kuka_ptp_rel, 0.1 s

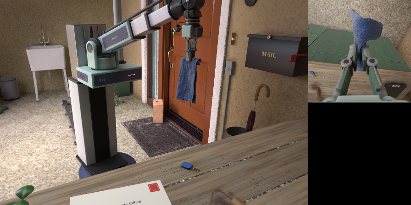R joints -11 110 95 105 0 -110 11, 660 114 1137, 0 0 -100, 1 100 0, 8. Torso joints 648. Base. Camera 1338 -631 1291, -73 59 -34, 62 78 0

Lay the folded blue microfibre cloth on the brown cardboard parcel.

PTP_REL {A1 -0.03, A2 -0.07, A3 0.3, A4 0.3, A5 -0.02, A6 0.02, A7 0.02}
GRIP(6.0)
SET_base({forward -25.4, left 5.5, turn_left 1.39})
